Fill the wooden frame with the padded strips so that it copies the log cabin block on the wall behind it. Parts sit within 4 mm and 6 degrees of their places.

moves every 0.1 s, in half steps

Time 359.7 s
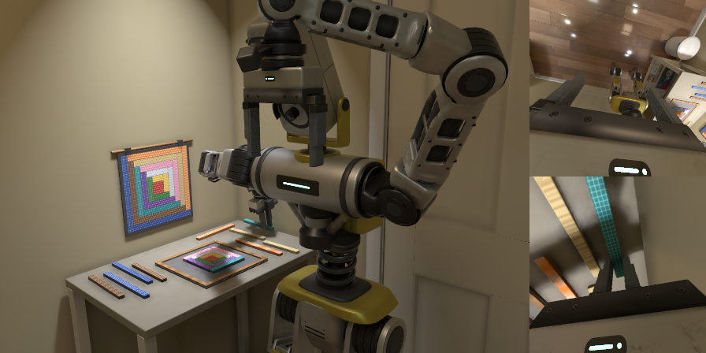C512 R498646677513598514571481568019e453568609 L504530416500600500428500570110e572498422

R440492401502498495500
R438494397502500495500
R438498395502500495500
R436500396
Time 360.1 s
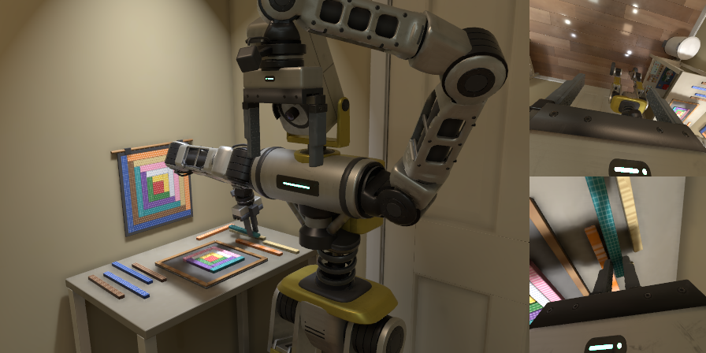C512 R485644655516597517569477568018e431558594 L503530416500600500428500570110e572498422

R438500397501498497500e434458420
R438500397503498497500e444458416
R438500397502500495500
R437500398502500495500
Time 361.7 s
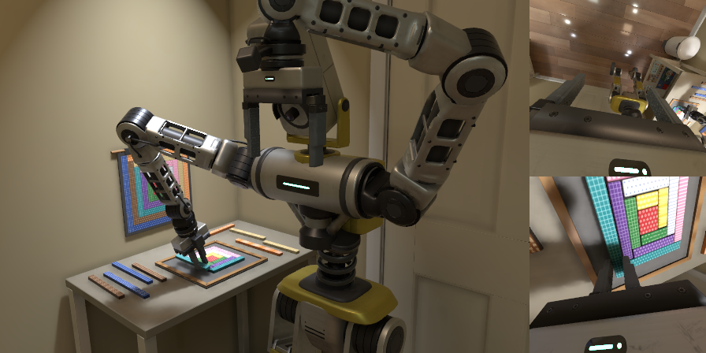C512 R445646591523594524565467568018e416531548 L503530416500600500428500570110e572498422

R503510501
R504520500
R505520502
R505512507
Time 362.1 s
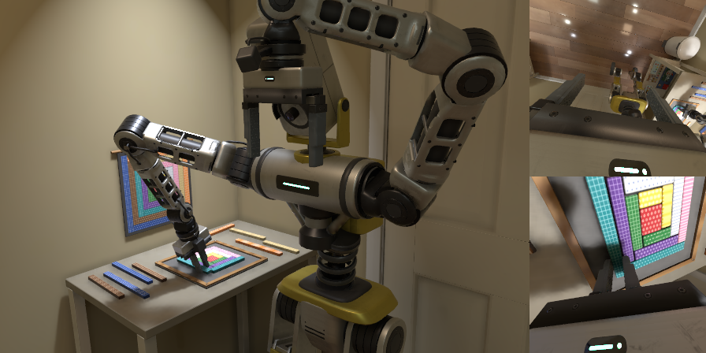C512 R446650592523594524565466568018e414535547 L503530416500600500428500570110e572498422

R504506505
R503504501500500500510
R500502500500500500506
hold
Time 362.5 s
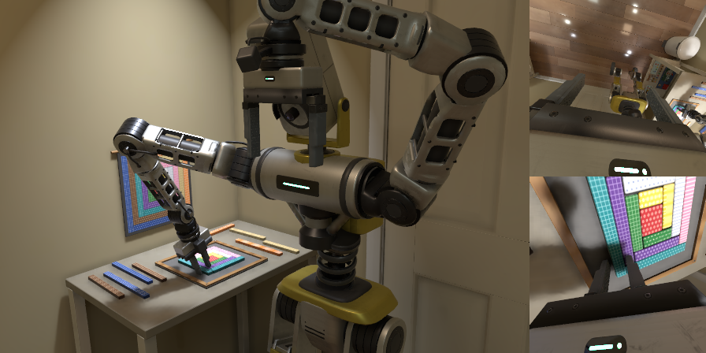C512 R446650592523594524565467568024e413537547 L503530416500600500428500570110e572498422

hold
hold
hold
R500480500e510472509
R505464502500500500505e516454513
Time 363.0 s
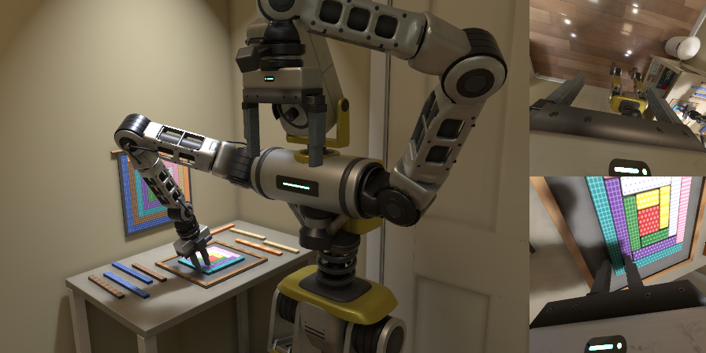C512 R446648592523594524565467568024e414535547 L503530416500600500428500570110e572498422

R523470515496500501500e507482506
R544484533495500504500e494522507
R564492553492498507500
R583494568491498510500
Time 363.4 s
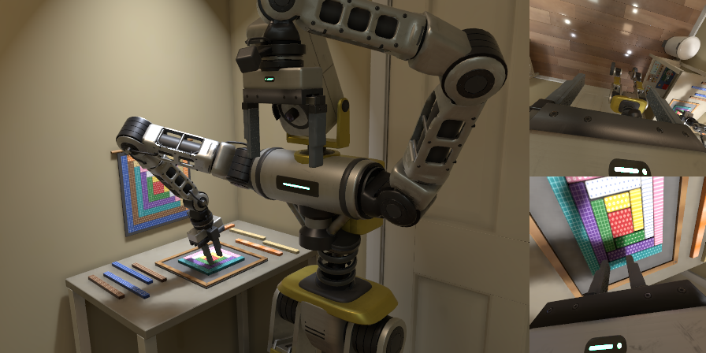C512 R457644601519596520566473570029e414537551 L503530416500600500428500570110e572498422

R591498573491498510500
R593502572491498510500
R591504573489500510500
R591504573489500510500
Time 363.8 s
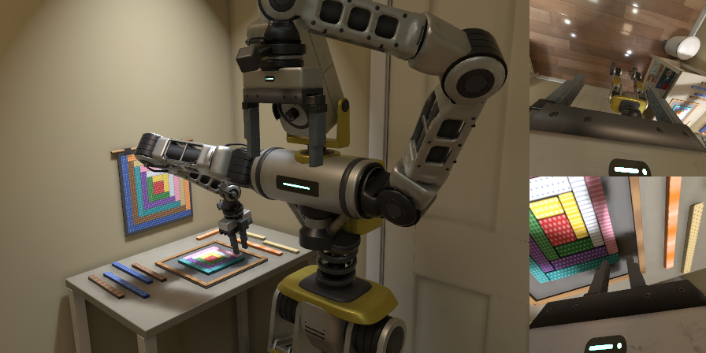C512 R477644617511599512568483572029e418550574 L503530416500600500428500570110e572498422

R591504573491498510500
R593504572491498510500
R592506570491500510500
R590510569490500508500
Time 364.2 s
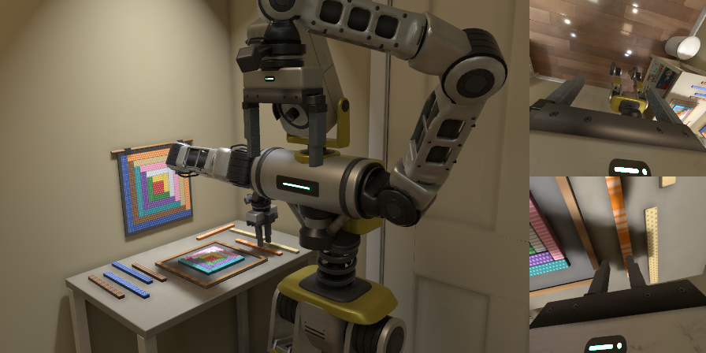C512 R497646632504600504567494574029e434560597 L503530416500600500428500570110e572498422

R580512560492500507500
R565512549494500507500
R539510530
R516506515
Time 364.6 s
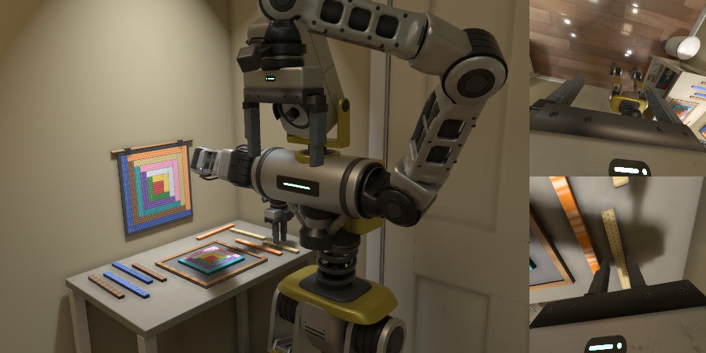C512 R509648641500600500567500574029e450566608 L504530416500600500428500570110e572498422

R503502503500500500500
R500500500
hold
hold
R499512498
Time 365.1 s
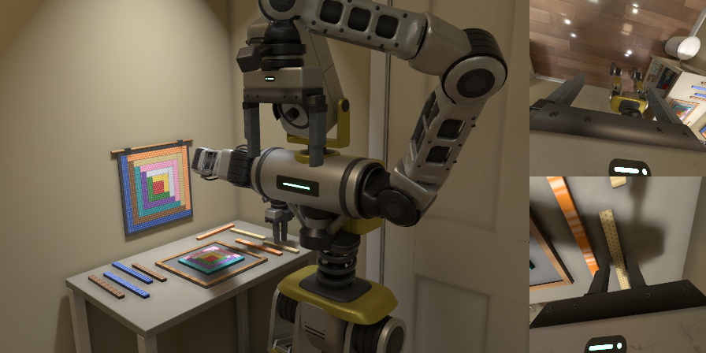C512 R509648642500600500567500574029e451566608 L503530416500600500428500570110e572498422

R499524498
R499522498
R500512500
R500506500
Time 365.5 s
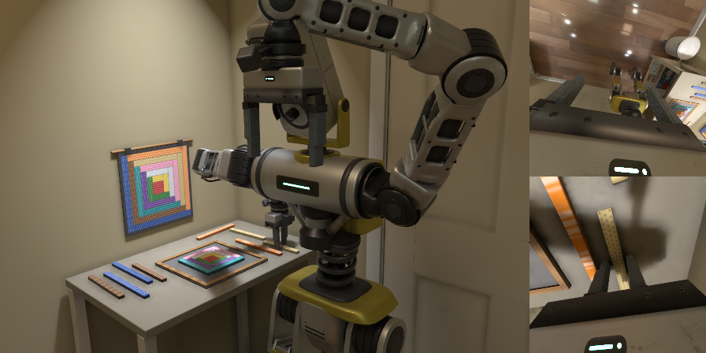C512 R509652641500600500567500574029e452567609 L503530416500600500428500570110e572498422

hold
hold
R500500500500500500470
hold
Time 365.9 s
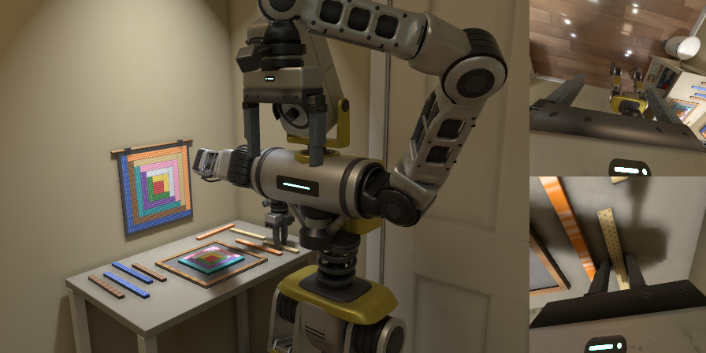C512 R509652641500600500567500574025e452567609 L503530416500600500428500570110e572498422

hold
hold
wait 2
R500478500
R495460498500496500500
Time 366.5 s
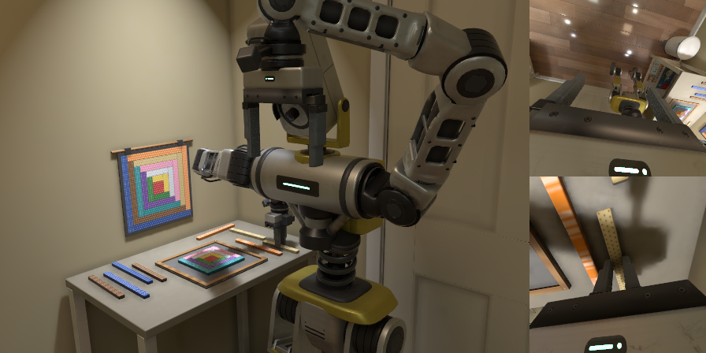C512 R509651641500600500567500574018e452567608 L503530416500600500428500570110e572498422

R468464495498482501500
R435478492495464504500
R401486485491444505500
R376490482489428504500
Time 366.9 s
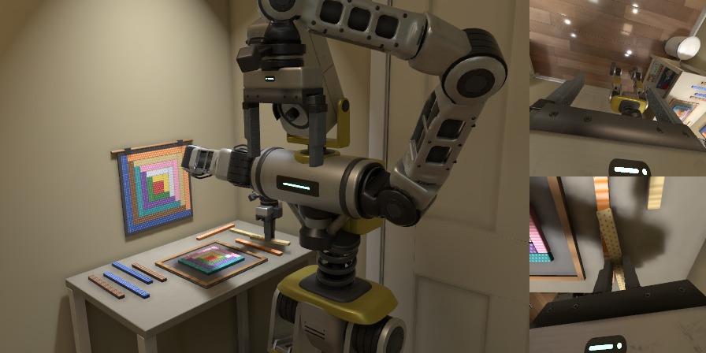C512 R500645640499600498552503585018e442563603 L503530416500600500428500570110e572498422

R365494480486422503500
R365496480486422503500
R366498479485424501500
R368500478487424499500
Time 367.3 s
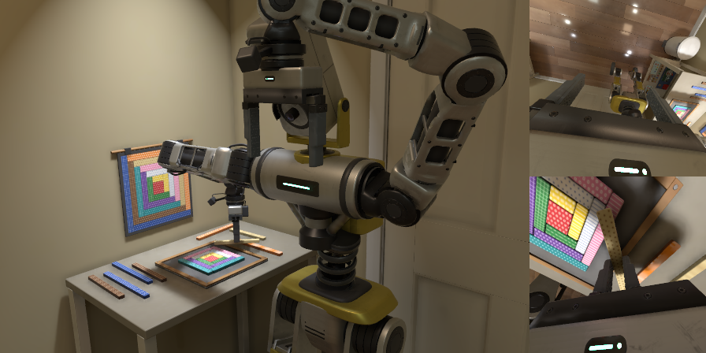C512 R467644635502599486489514598018e428557590 L503530416500600500428500570110e572498422

R369502480488424496500
R372504483488426496500
R388508486490434495500
R410510488492448496500
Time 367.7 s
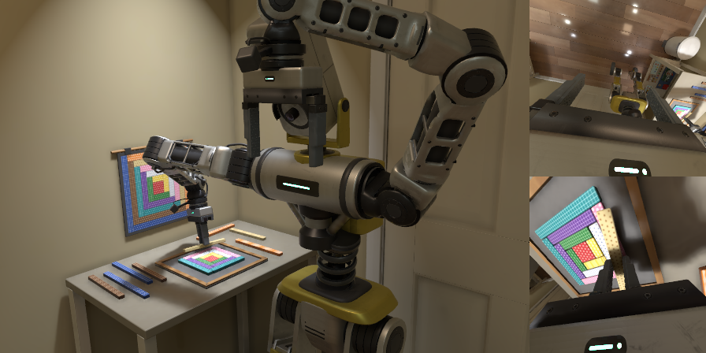C512 R442644631513597482445523580018e421553581 L503530416500600500428500570110e572498422

R444508493497470497500
R476504498500488500500
R494502500
hold
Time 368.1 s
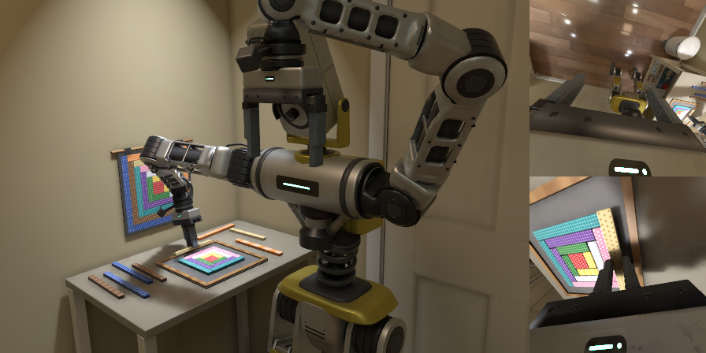C512 R432646630518597483430525567018e420553579 L503530416500600500428500570110e572498422

R500500500
hold
R502502499499500498500
R502512499
R502522499
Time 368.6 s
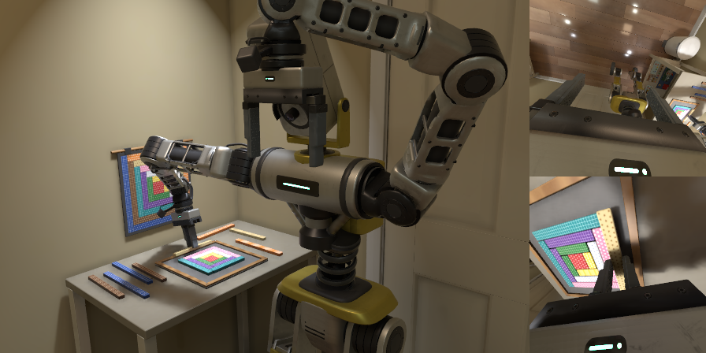C512 R432647630519597482430526567018e421553580 L503530416500600500428500570110e572498422

R503520497
R507514495
R507506495
R503502497500500500510
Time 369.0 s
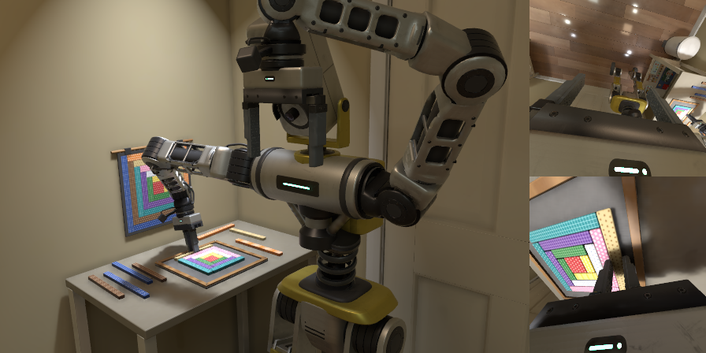C512 R433650629519597482430526567018e421554581 L503530416500600500428500570110e572498422

R500502500500500500506
hold
R500500500
hold
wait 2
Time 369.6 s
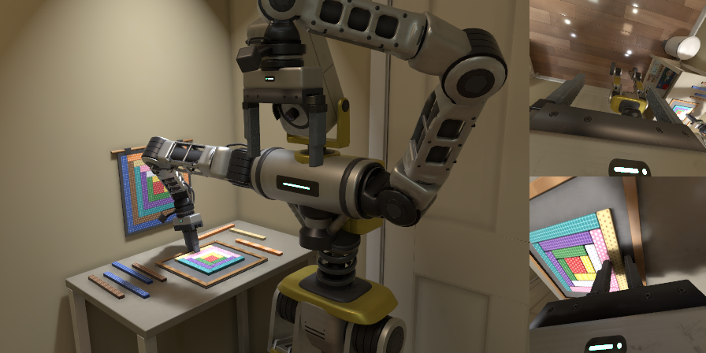C512 R433650629519597482430526567024e421554581 L503530416500600500428500570110e572498422

R500480500
R503464503500502500505
R517468517501518504500
R534484539504536505500
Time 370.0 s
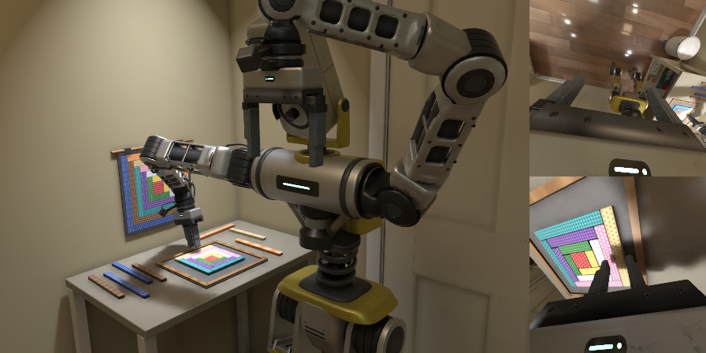C512 R435645631517597482434525571029e420553580 L503530416500600500428500570110e572498422

R554494561508554505500
R569496577510568505500
R575498583512576504500
R577502587512576504500
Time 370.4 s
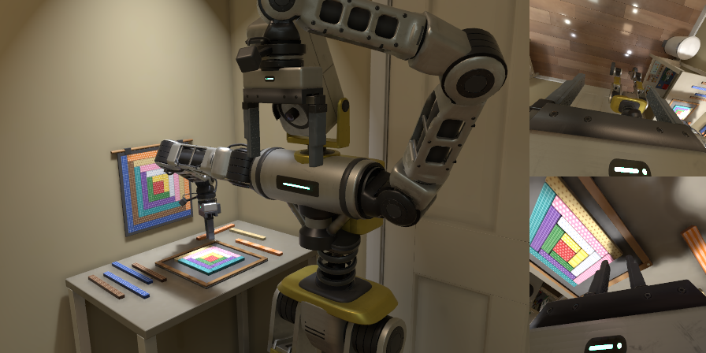C512 R448644646505599484474517595029e429558592 L503530416500600500428500570110e572498422

R577506587514576503500
R579506586515576499500
R579506586514576497500
R578510584514574497500
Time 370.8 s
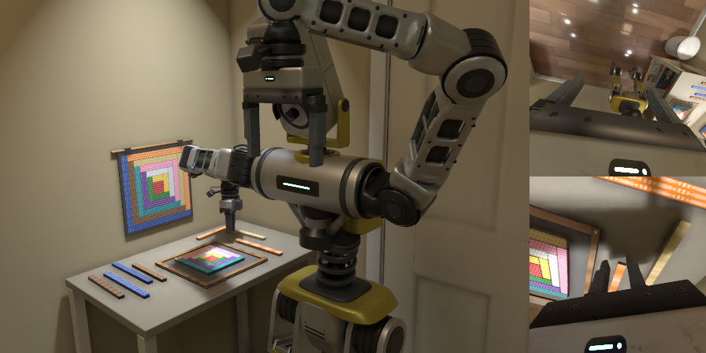C512 R465645665499600493530507595029e445564605 L503530416500600500428500570110e572498422

R569514572511564496500
R556516558509552495500
R533512537505532496500
R514506516504514499500
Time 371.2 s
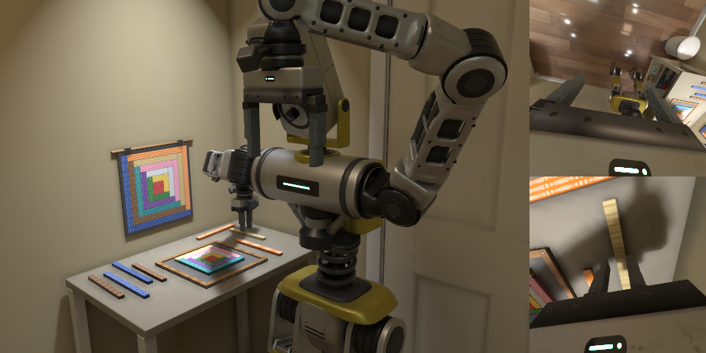C512 R478648678500600499564501577029e460570612 L504530416500600500428500570110e572498422

hold
hold
hold
hold
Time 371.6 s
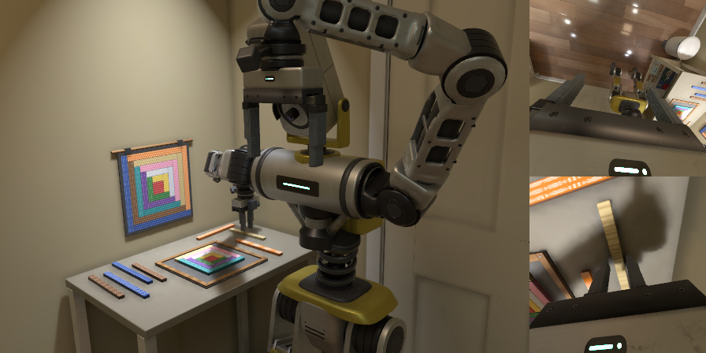C512 R478648678500600500565500576029e461570612 L503530416500600500428500570110e572498422

R498512501
R497524499
R499522498
R500512500
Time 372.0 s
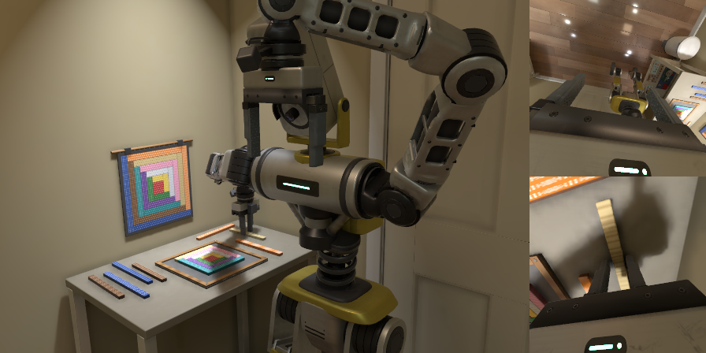C512 R478652678500600500565500576029e462572612 L503530416500600500428500570110e572498422

hold
hold
R500500500500500500470
hold
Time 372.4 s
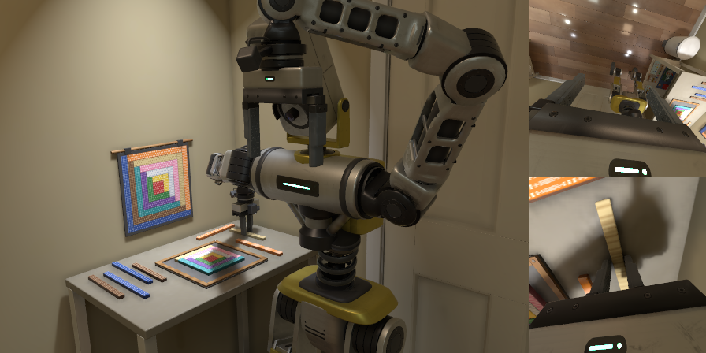C512 R478652678500600500565500576018e462572612 L503530416500600500428500570110e572498422

hold
hold
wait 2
R500480500
R498460494
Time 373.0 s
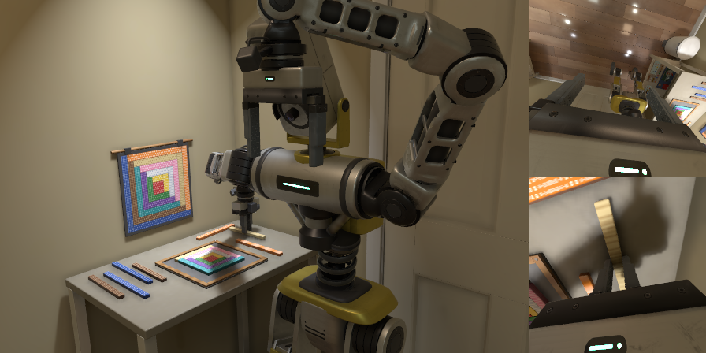C512 R478649678500600500565500576018e461571612 L503530416500600500428500570110e572498422

R491462471495502504500e460468489
R483474442492502507500e441466479
R475486409487504511500
R467492382483504513500
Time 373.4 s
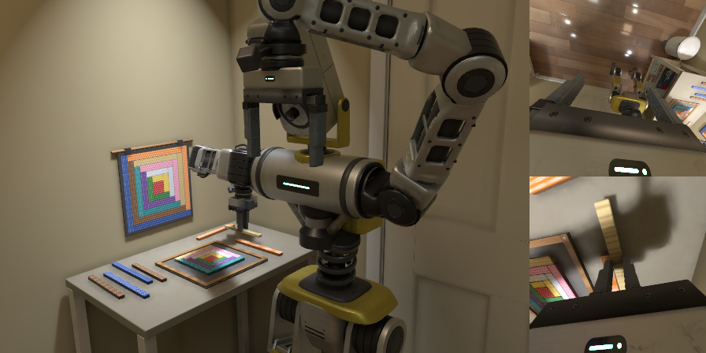C512 R474644663494600494566509574018e449564607 L503530416500600500428500570110e572498422

R464494373483504513500
R464498375483504513500
R467506388483504513500
R473512410487502511500
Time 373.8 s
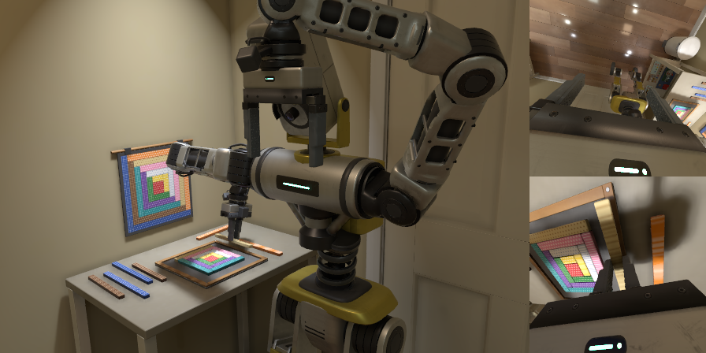C512 R466644638484597483567523571018e434560597 L503530416500600500428500570110e572498422

R484510446492502507500
R494506477
hold
hold
R502500499
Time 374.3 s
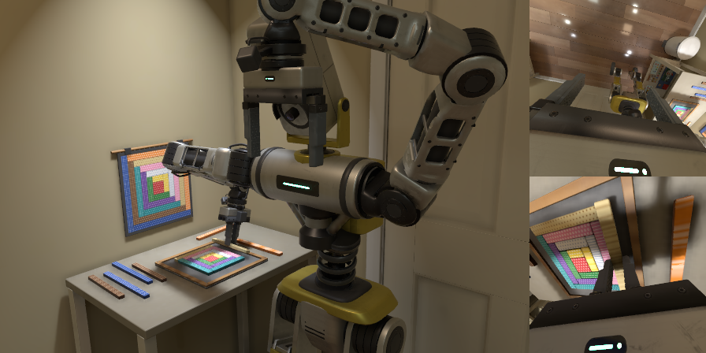C512 R465646633482597481567526570018e432559595 L503530416500600500428500570110e572498422

hold
R500502500
R498514501
R498524501
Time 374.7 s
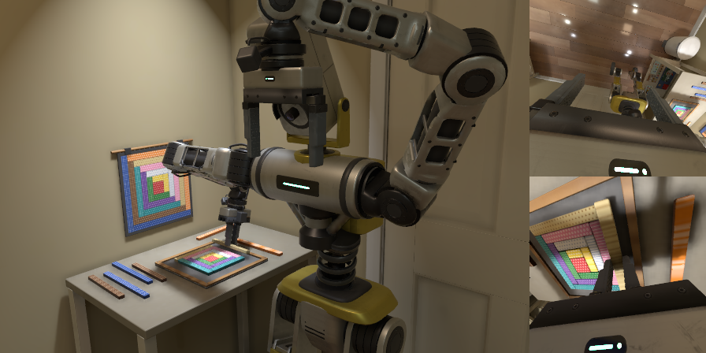C512 R465647633482597481567526570018e432560595 L503530416500600500428500570110e572498422

R497522497
R495514493
R496506495
R497502499500500500510
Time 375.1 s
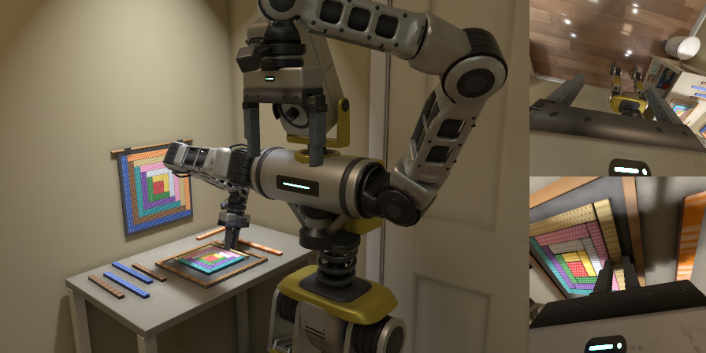C512 R464650632482597481567526570018e433560596 L503530416500600500428500570110e572498422

R497502499500500500506
hold
R500500500
hold
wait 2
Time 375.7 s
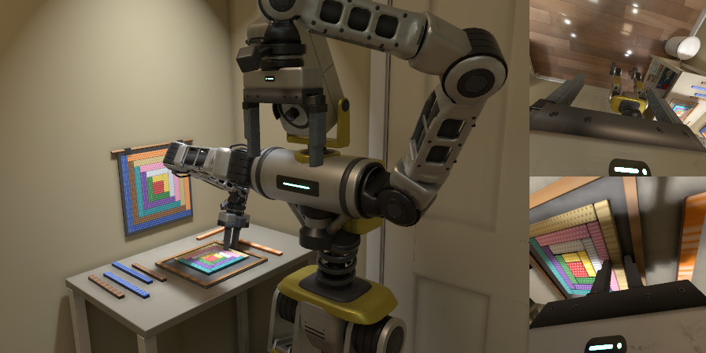C512 R464650632482597481567526570024e433560596 L503530416500600500428500570110e572498422

R500480500
R497464497500500500503
R474468486501500497500
R445484473505500496500
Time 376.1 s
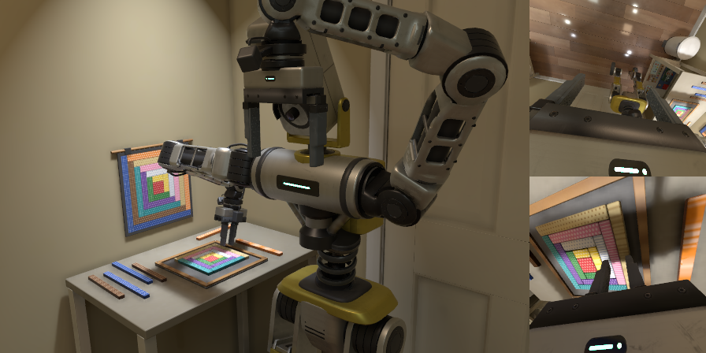C512 R460645630483597482567524570027e429558592 L504530416500600500428500570110e572498422

R416492458506500493500
R397496446507500491500
R387500442509500490500e444472395
R387504442510500492500
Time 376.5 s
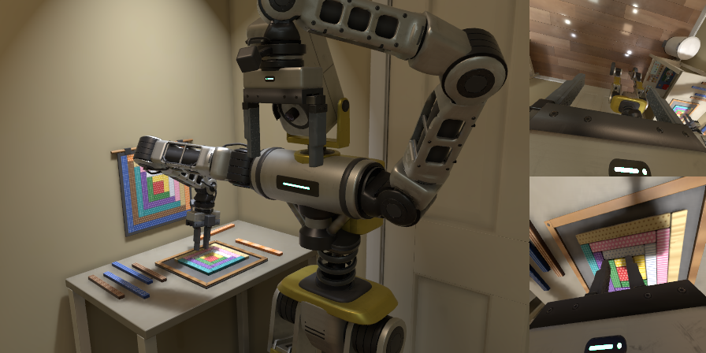C512 R438644618489599489568515571027e417552573 L503530416500600500428500570110e572498422

R387504443510502492500
R387504443509502490500
R387508443509500490500
R390510445510500492500
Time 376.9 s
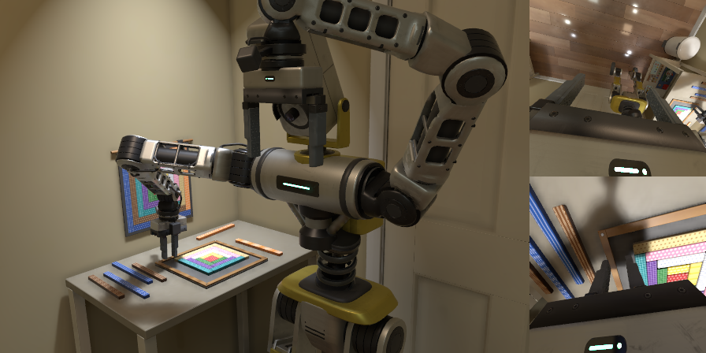C512 R416645607496600495570506572027e411548552 L503530416500600500428500570110e572498422

R403514451508502493500
R422514461506502493500
R452510475
R479506489
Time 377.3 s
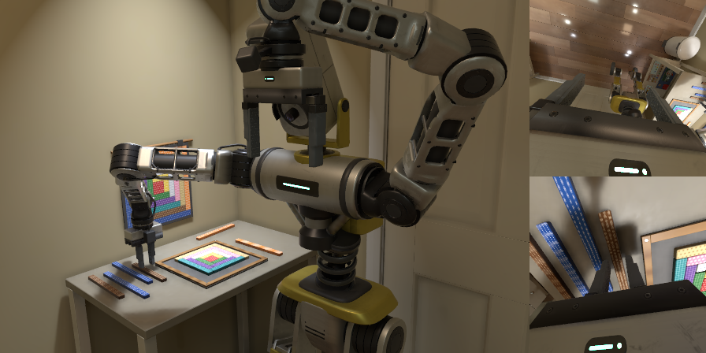C512 R399648598500600500570500571027e410552540 L503530416500600500428500570110e572498422

hold
hold
hold
hold
R503512501500498500500
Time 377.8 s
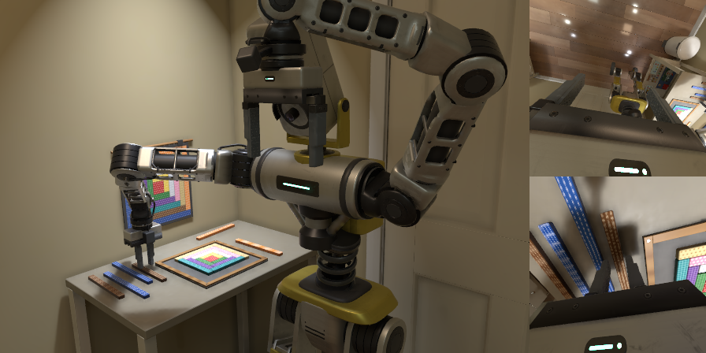C512 R399648598500600500570500571027e410552540 L503530416500600500428500570110e572498422

R503522503
R503520503
R501512502
hold
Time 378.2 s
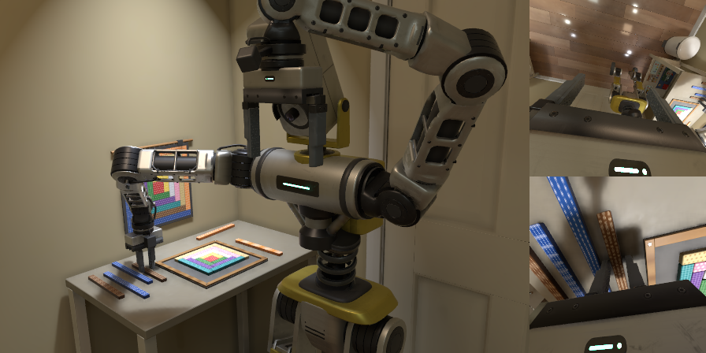C512 R399652599500600500570500572027e410554542 L503530416500600500428500570110e572498422

hold
R500500500500500500472
hold
hold
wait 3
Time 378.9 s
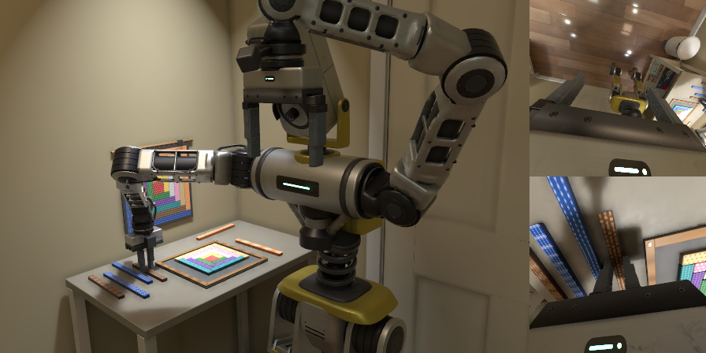C512 R399652599500600500570500572018e410554542 L503530416500600500428500570110e572498422

R500478500
R504460500500504500500
R529464498499518503500
R559480497495536504500
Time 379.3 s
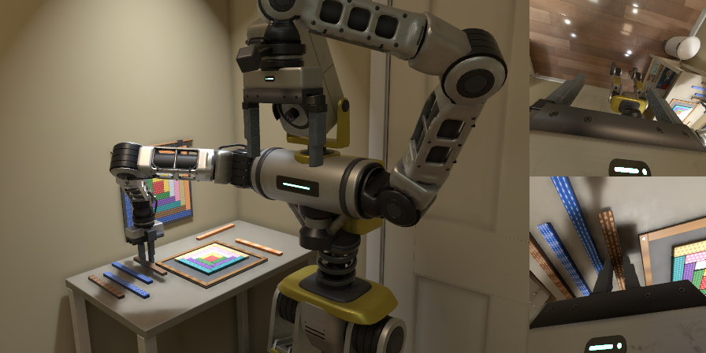C512 R402646599499600500574501568018e411550540 L503530416500600500428500570110e572498422

R590488501495556508500e505464524
R614490503493572511500e505464537
R624492501493578511500
R624496501496578512500
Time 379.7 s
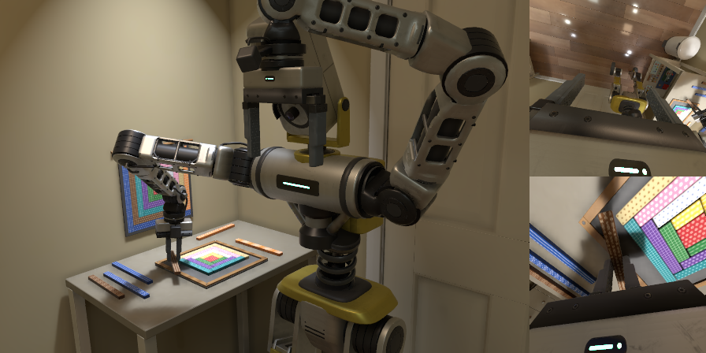C512 R424644599491600498597510524018e412544547 L504530416500600500428500570110e572497422

R624500501500578513500
R625500505502578512500
R625500505502578512500
R624502506504576511500
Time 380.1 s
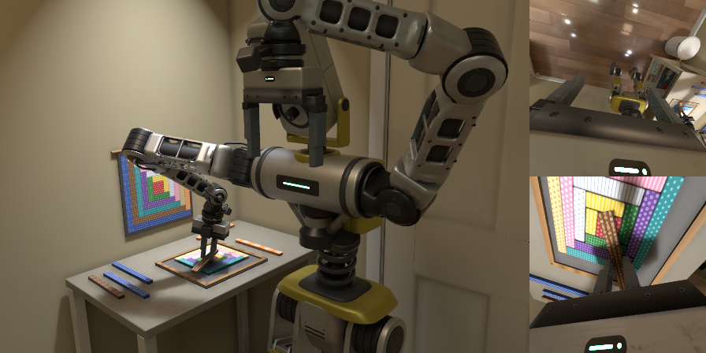C512 R452644600482598507592520466018e414546564 L503530416500600500428500570110e572498422

R608508505505566509500
R589510505505552507500
R555508503503532503500
R524504502
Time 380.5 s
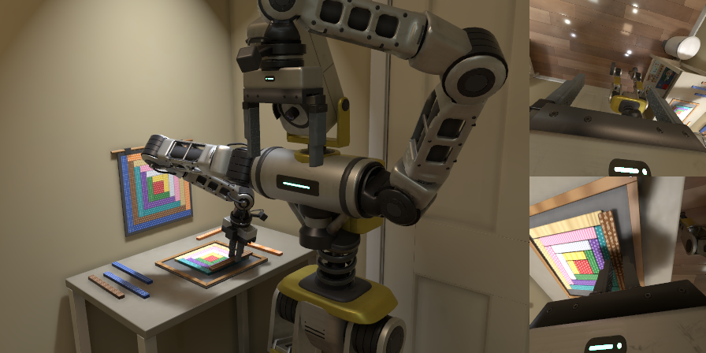C512 R470645601481597517572525435018e421553581 L503530416500600500428500570110e572498422

R504502500500502500500
R500502500
hold
hold
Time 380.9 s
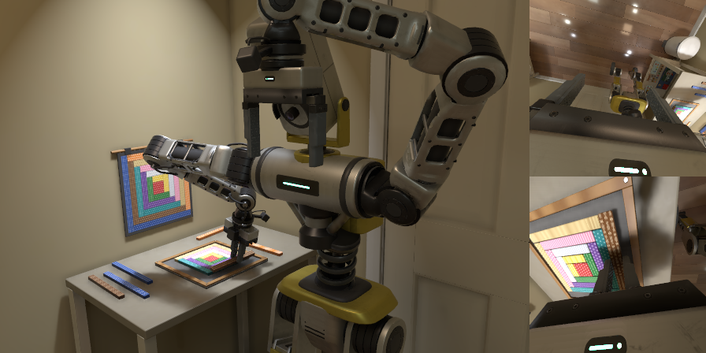C512 R472646601481597518570526434018e422553582 L503530416500600500428500570110e572498422

R497512499
R496524501
R495522504
R496512506
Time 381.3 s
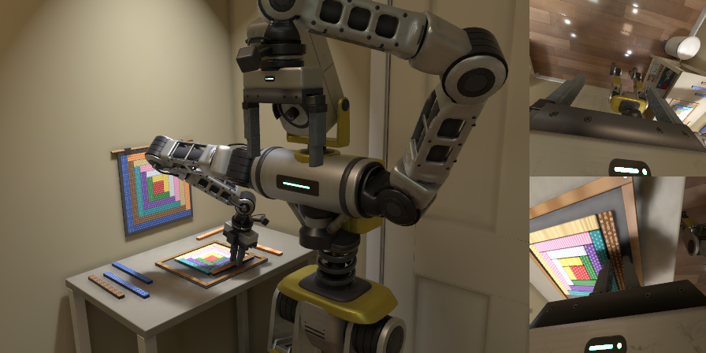C512 R471649601481597518570526434018e423554584 L503530416500600500428500570110e572498422

R495506504
R498504501500502500510
R500502500500502500506
R500500500
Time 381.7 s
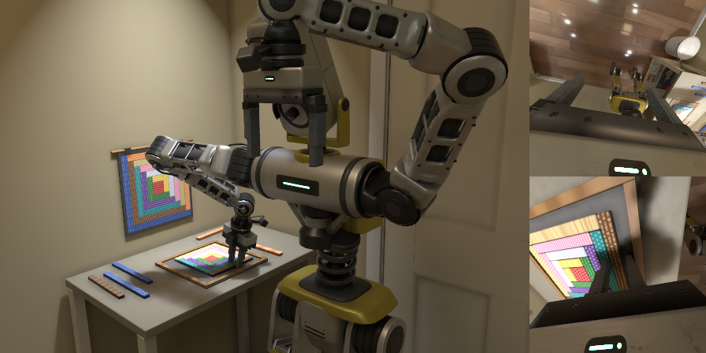C512 R470650602482597518570526433025e423554584 L503530416500600500428500570110e572498422

hold
hold
hold
R500480500
R495464498500496500505
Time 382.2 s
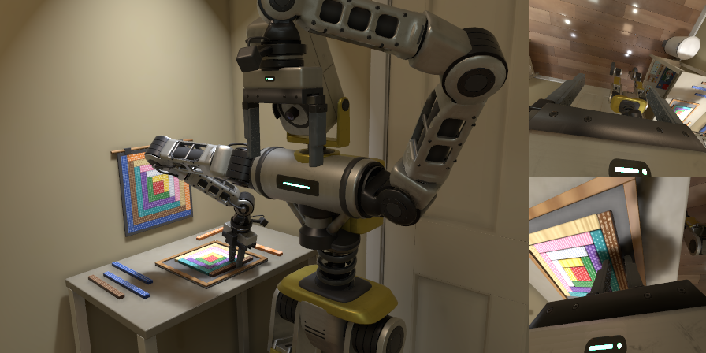C512 R470650602482597518570526433024e422554583 L503530416500600500428500570110e572498422

R471470491497486499500
R443484483497474497500
R410492471496460495500
R388494462495448493500
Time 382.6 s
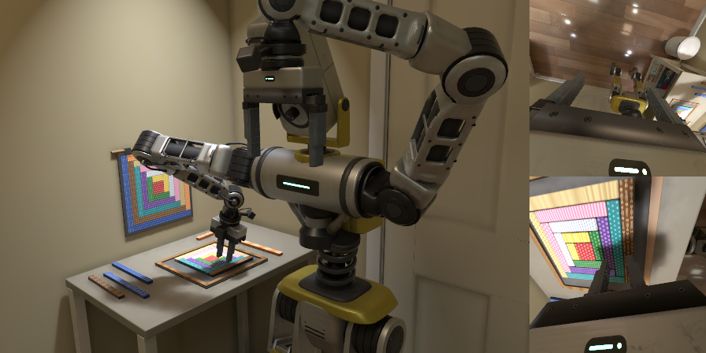C512 R459644598481597512582523447029e416547569 L503530416500600500428500570110e572498422

R379498461497444491500
R377500462497444491500
R377502462497444491500
R379504461499444492500e502478425
